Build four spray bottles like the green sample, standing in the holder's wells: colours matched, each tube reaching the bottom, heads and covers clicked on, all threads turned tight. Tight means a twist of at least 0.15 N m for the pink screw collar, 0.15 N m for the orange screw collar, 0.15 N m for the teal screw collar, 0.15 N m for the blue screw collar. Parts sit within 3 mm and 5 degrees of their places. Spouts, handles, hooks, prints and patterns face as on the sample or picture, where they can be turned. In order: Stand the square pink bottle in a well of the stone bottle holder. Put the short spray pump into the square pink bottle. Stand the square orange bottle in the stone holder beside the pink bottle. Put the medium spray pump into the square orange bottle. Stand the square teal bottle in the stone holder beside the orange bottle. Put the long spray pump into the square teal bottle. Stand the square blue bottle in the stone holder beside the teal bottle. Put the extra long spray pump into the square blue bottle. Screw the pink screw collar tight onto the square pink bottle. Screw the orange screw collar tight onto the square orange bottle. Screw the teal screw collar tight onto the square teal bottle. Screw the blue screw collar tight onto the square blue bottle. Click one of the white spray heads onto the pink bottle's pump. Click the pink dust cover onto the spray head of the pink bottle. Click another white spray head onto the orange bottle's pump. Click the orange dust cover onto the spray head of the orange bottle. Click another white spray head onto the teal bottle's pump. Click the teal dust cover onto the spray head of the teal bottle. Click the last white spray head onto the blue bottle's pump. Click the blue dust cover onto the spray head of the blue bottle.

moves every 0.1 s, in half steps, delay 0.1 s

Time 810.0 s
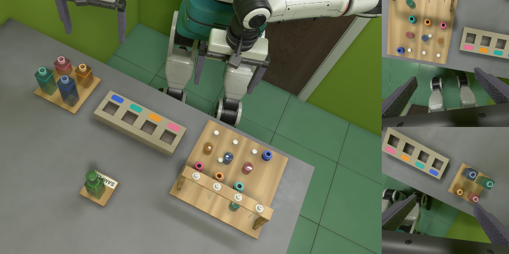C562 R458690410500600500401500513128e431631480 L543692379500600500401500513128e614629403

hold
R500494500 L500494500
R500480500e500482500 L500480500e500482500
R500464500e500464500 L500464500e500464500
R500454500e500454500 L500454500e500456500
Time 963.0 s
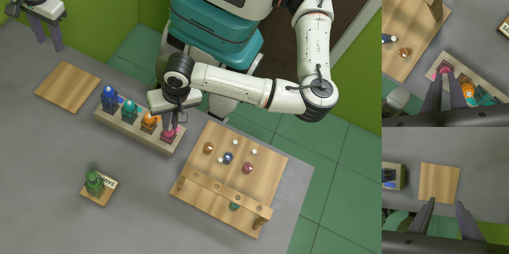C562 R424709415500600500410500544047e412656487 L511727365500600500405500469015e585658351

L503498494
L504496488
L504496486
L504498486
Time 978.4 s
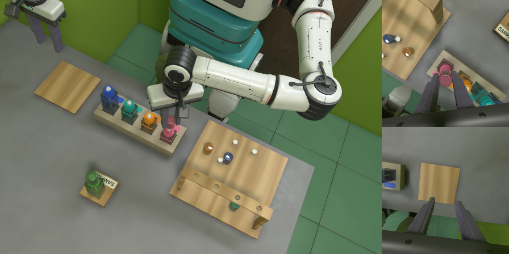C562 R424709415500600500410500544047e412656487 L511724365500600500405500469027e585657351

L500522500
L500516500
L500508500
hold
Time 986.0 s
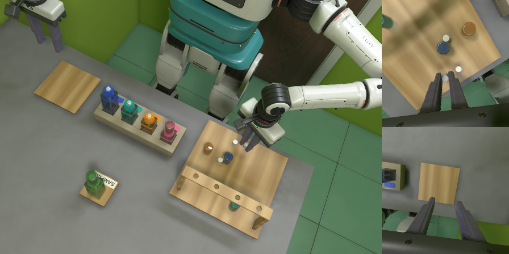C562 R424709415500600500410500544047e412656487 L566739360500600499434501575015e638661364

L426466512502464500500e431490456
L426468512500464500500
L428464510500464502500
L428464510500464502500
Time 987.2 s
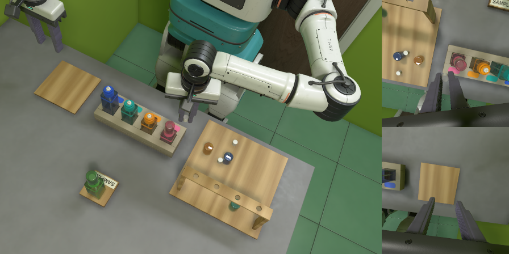C562 R424709415500600500410500544047e412657487 L517717368500600500400500502015e588652351

L428480510500464502500
L434484509500464502500
L444488509500464502500
L457496506500466502500
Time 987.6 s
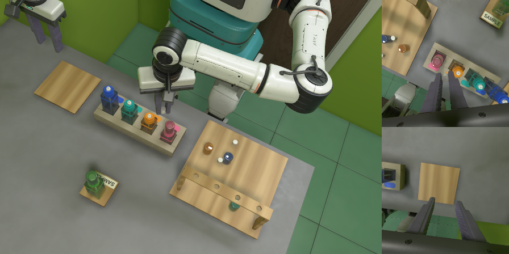C562 R424709415500600500410500544047e412657487 L503713370501600500403501478015e576650353

L471504504500470502500
L484508502500478500500
L494508499500486500500
L498504500
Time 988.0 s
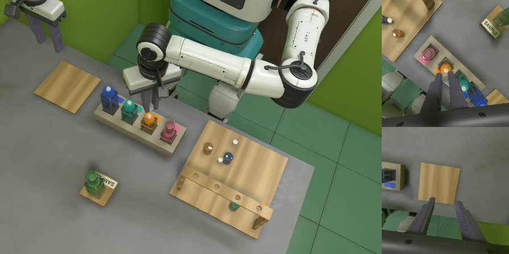C562 R424709415500600500410500544047e412657487 L496713372500600500410500456015e570650355

hold
hold
hold
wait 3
L500510502
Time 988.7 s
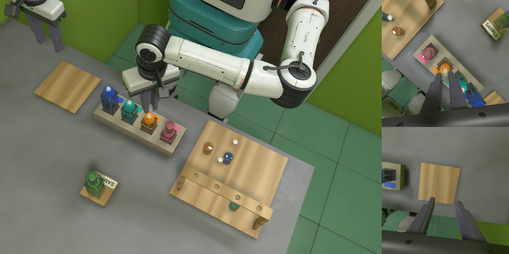C562 R424709415500600500410500544047e412657487 L496714371500600500411500454015e569650355

L500520502
L500528502
L500532500
L500528500
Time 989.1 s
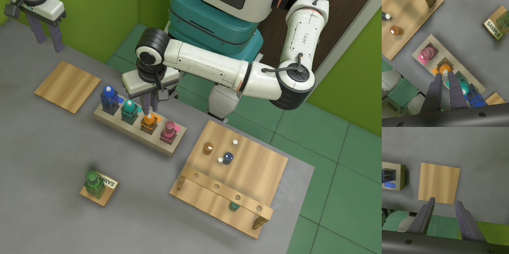C562 R424709415500600500410500544047e412657487 L496719372500600500411500454015e569653355

L500522500
L500516500
L500512500
hold
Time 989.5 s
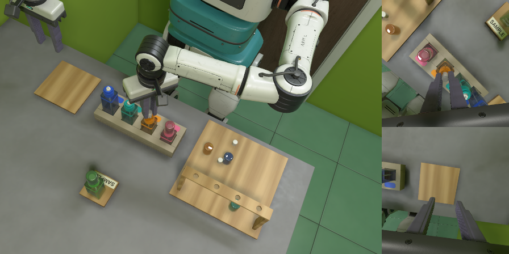C562 R424709415500600500410500544047e412657487 L496722372500600500411500454015e569655355

hold
L502518498
L502526498
L500530500
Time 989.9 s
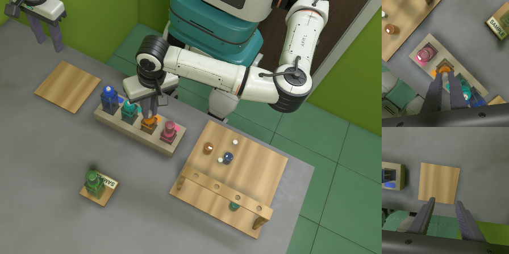C562 R424709415500600500410500544047e412657487 L496723372500600500411500454015e569655355

L500534500
hold
L502524498
L502514498
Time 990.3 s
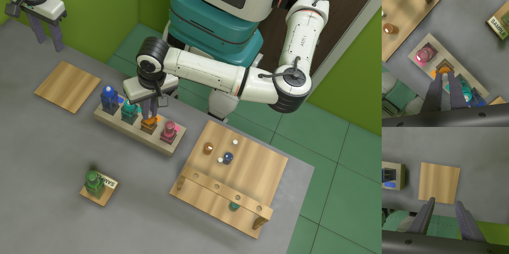C562 R425709415500600500410500544047e412657487 L496724372499600500411499454015e569656355

L502502498
L502500498
hold
L500500500
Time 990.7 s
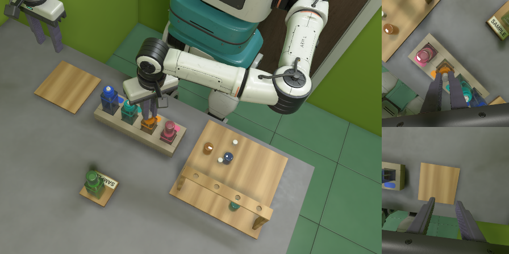C562 R424709415500600500410500544047e412657487 L496724372500600501411500454014e570656355

hold
L500500500498500500511
hold
hold
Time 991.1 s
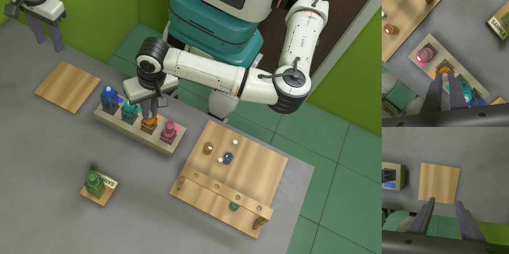C562 R424709415500600500410500544047e412657487 L496724372500600500411500454014e569656355

hold
hold
hold
L500498500
L502488500
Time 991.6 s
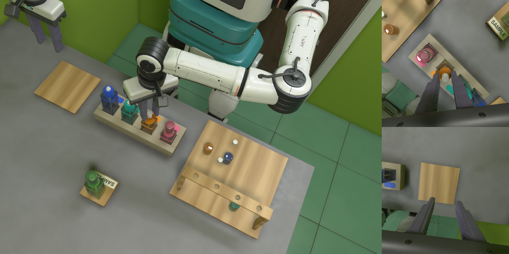C562 R424709415500600500410500544047e412657487 L496724372500600500411500454025e569655355

L506476499
L525468493
L548468486
L572482478
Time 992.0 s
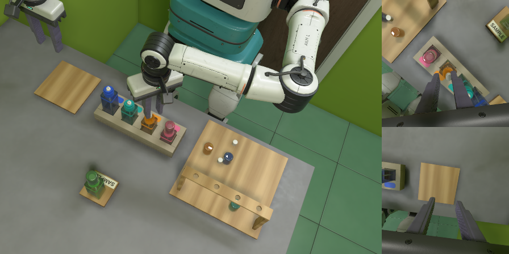C562 R424709415500600500410500544047e412657487 L502718370500600499411499454025e575652353

L588500474
L595512473
L592520474502500498516
L586536475
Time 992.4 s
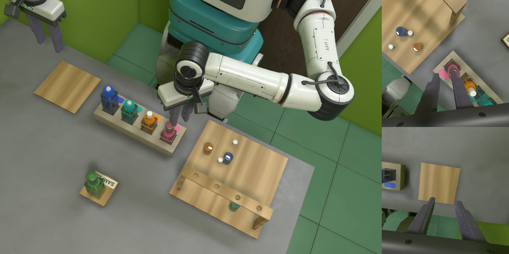C562 R424709415500600500410500544047e412657487 L522720364499600500411499454025e596654351

L580552477500500498500
L569562479
L559564484
L546558488e545516510
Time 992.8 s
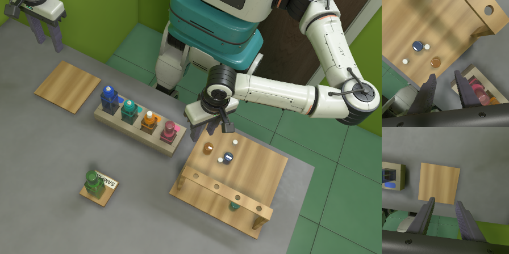C562 R424709415500600500410500544047e412657487 L537732360500600500411500454041e612660353

L532548490
L517534494
L506522497
L502510498
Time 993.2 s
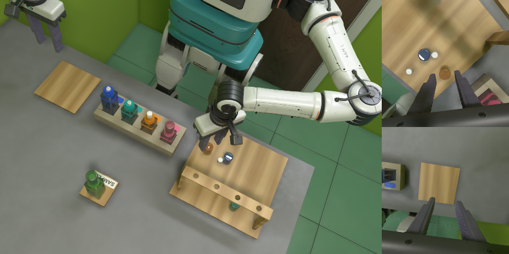C562 R424709415500600500410500544047e412657487 L542740358500600500411500454041e616662354

hold
hold
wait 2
L500508500
L500518500
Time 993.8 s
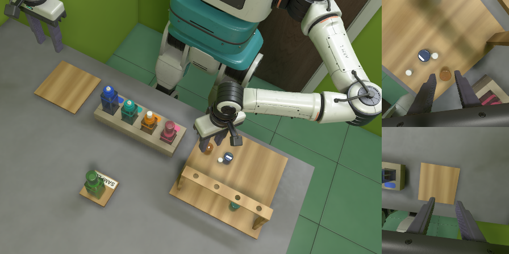C562 R424709415500600500410500544047e412657487 L542742358500600500411500454041e616663354

L498526502
L498530502
L500526500
L500516500
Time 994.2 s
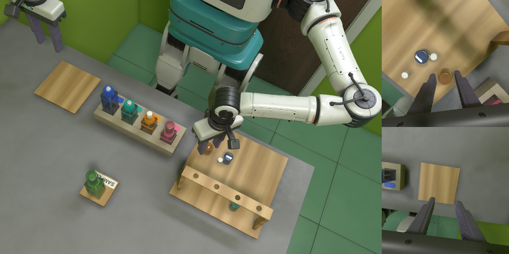C562 R424709415500600500410500544047e412657487 L542747358500600500411500454041e615666354

L500508500
hold
hold
L500500500500500500479
hold
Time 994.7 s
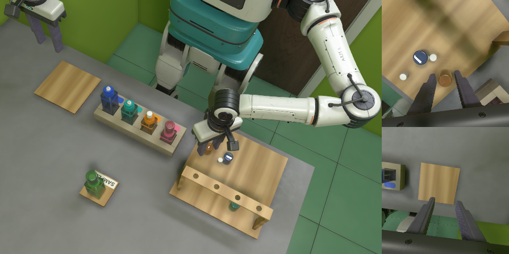C562 R424709415500600500410500544047e412657487 L542748358500600500411500454041e615666354

hold
hold
L500496500
L498486500
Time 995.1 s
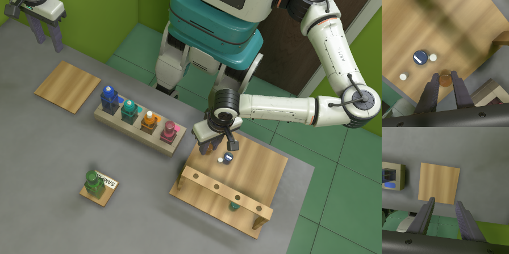C562 R424709415500600500410500544047e412657487 L542748358500600500411500454028e615666354

L494470501500500500490
L479446505
L464426511
L454418514
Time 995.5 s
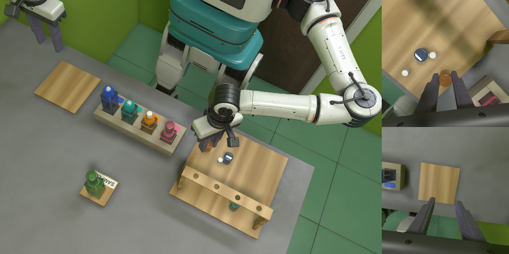C562 R424709415500600500410500544047e412657487 L540742359500600500411500454027e614664353

L445416515
L439418518e437456491
L435422519
L424434522
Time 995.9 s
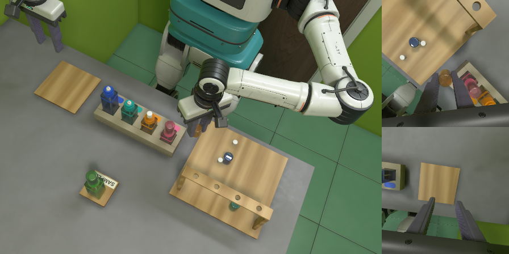C562 R424709415500600500410500544047e412657487 L526721363500600500411500454027e598653351

L416446525
L412456524
L414464525
L426476522
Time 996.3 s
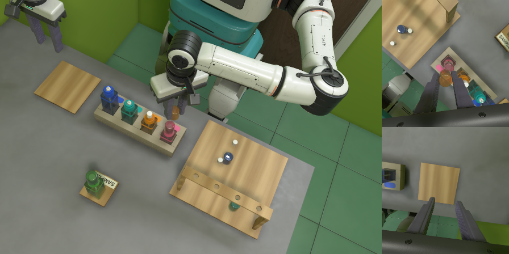C562 R424709415500600500410500544047e412657487 L508709368501600500411501454027e578648353

L441486516
L462498509
L479506505
hold
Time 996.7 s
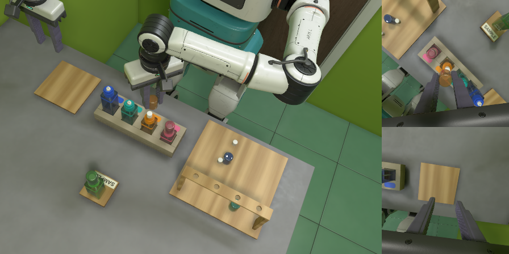C562 R424709415500600500410500544047e412657487 L497707372501600500411501454027e569647356

hold
hold
L500502500
hold
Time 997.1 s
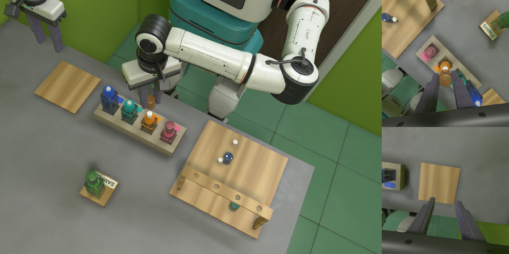C562 R424709415500600500410500544047e412657487 L496708372500600500411500454027e569647356

hold
hold
L500518500
L500538500
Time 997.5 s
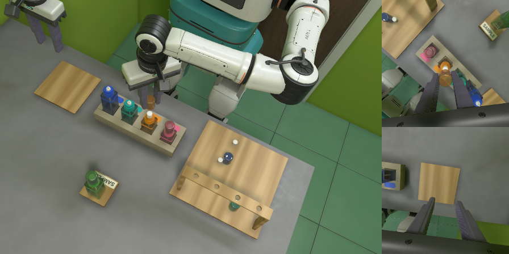C562 R424709415500600500410500544047e412657487 L496709372500600500411500454027e569648356

L500552500
L500554500
L500546500
L500534500
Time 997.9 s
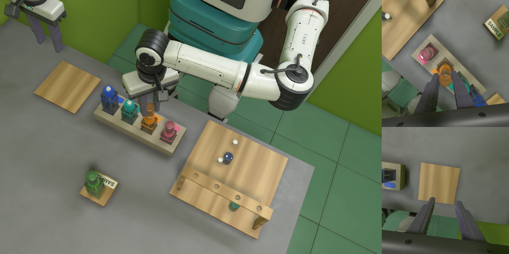C562 R424709415500600500410500544047e412657487 L496720372500600500411500454027e569654355

L500524500
L500516500
L500508500
hold
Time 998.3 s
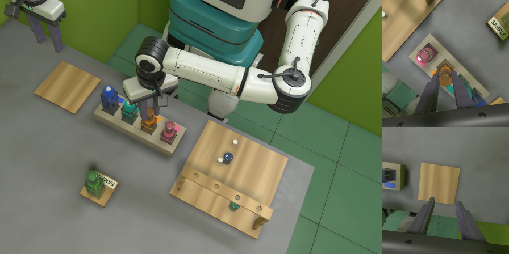C562 R424709415500600500410500544047e412657487 L496724372500600500411500454027e569656355

hold
L500508500
L500516500
L500524500
L500528500
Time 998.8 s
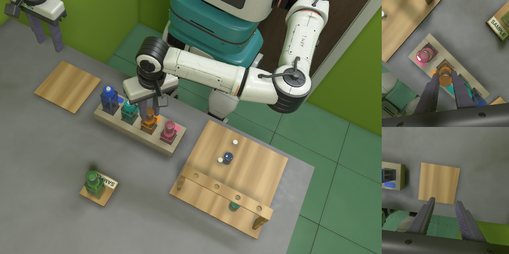C562 R425709415500600500410500544047e412657487 L496724372500600500411500454027e569656355

L502530498
L502526498
L502514500
L502504500
L502500500
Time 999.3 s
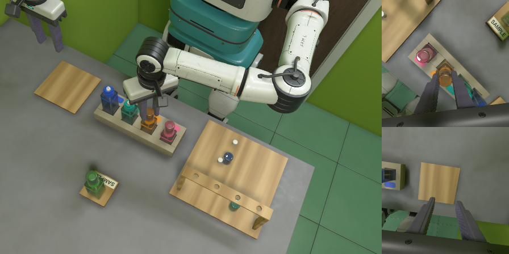C562 R424709415500600500410500544047e412657487 L496724372500600500411500454027e569656355

hold
hold
hold
L500500500500500500510
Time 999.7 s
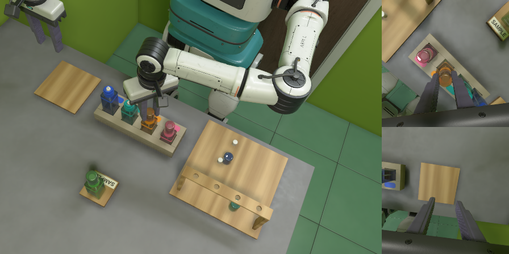C562 R424709415500600500410500544047e412657487 L496724372500600500411500454027e569656355

hold
hold
hold
L500498500
L500486500
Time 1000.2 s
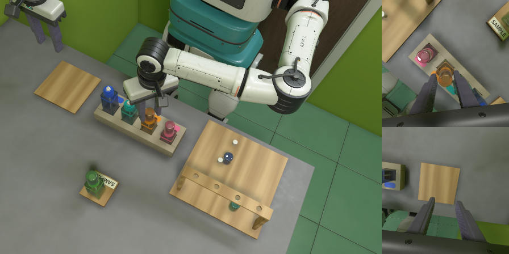C562 R424709415500600500410500544047e412657487 L496724372500600500411500454037e569656355

L506470499
L527458498500506500500
L549454495500514500500
L578476492500534500500
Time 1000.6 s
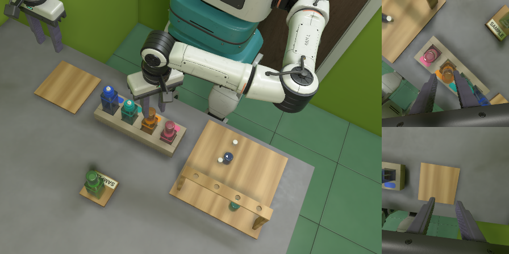C562 R424709415500600500410500544047e412657487 L502716371500600500409500459037e575652353

L598502491500554500500e593500484
L606524492500564498500e600508490
L604538492500568498491
L600548491500568498500
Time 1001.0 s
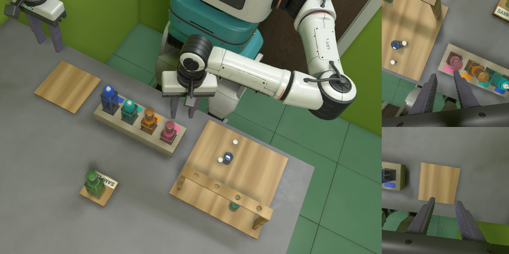C562 R424709415500600500410500544047e412657487 L521719370499600499400499497037e591652351

L598552491500568498500
L596554493500570498500
L594556493500570498500
L594556493500568498500
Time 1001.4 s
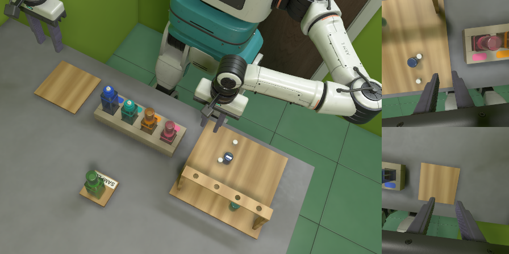C562 R424709415500600500410500544047e412657487 L545732367500600500415500553028e620660355

L588554492500568500500
L574548494500570500500
L557542496500566498500e549502529
L535532497498552498500
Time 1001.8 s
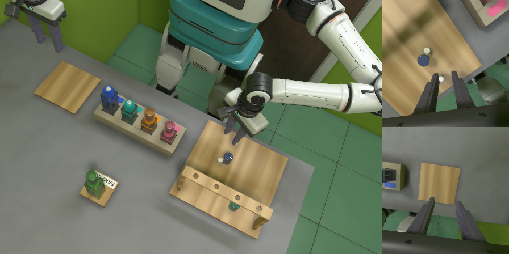C562 R424709415500600500410500544047e412657487 L560741366499600500447499585028e634663361

L515522496498536500500
L504512499500520500500
hold
L500500500
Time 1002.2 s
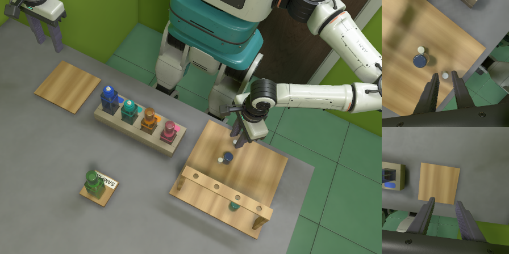C562 R424709415500600500410500544047e412657487 L564746366499600500469500595028e638663364

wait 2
L500512500
L502522500
L502522500
L500518500
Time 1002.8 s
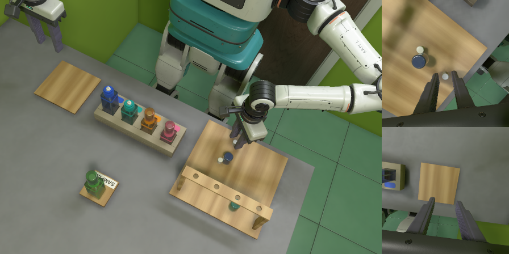C562 R424709415500600500410500544047e412657487 L564748366500600500468500595028e638664364

hold
hold
L500500500
L500500500500500500472
hold
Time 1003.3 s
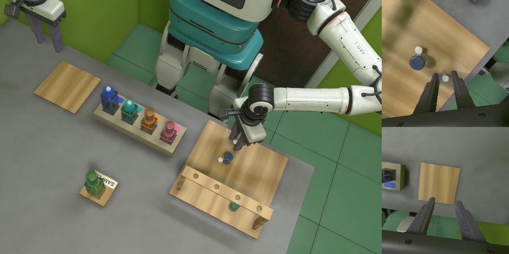C562 R424709415500600500410500544047e412657487 L564750366500600500468500595028e637665364

hold
hold
hold
hold
L498494502
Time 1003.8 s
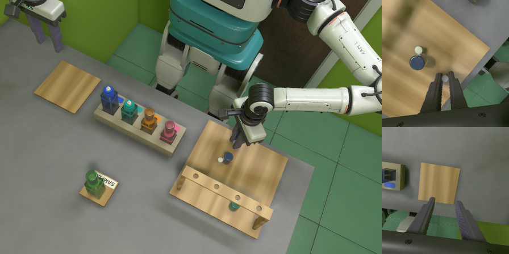C562 R424709415500600500410500544047e412657487 L564750366500600500468500595015e637665364

L496484501500498500500
L486470502500490500500
L469460504500480500500
L451454507500472498500
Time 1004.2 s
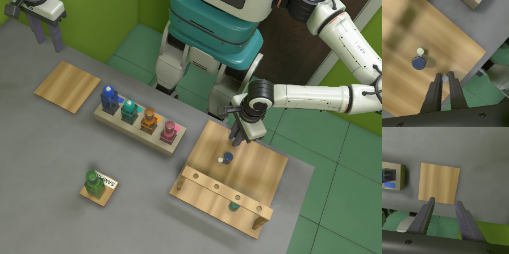C562 R424709415500600500410500544047e412657487 L562746366499600500463500593015e636664363

L438454510500466498500
L432456511500464500500
L430456511500464502500e429480470
L428458510500464500500
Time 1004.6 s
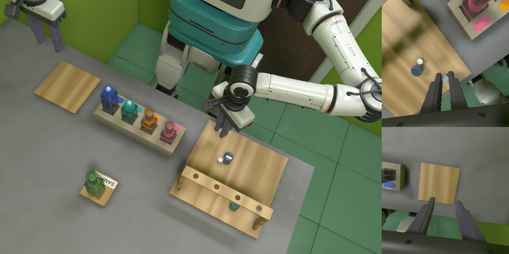C562 R424709415500600500410500544047e412657487 L546734369500600499438500579015e619661355

L428458510502464500500
L428456510502464502500
L430458511500464502500
L430458511500464500500
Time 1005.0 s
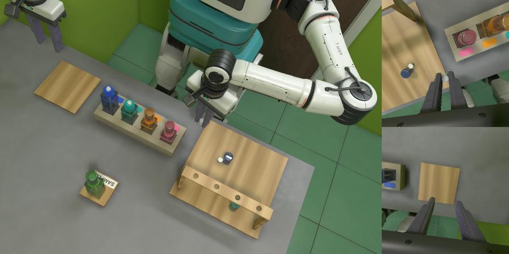C562 R424709415500600500410500544047e412657487 L530725371500600500419500559015e603657351

L428460510500464500500
L426462510500464502500
L426466512500464502500
L424470512500464500500
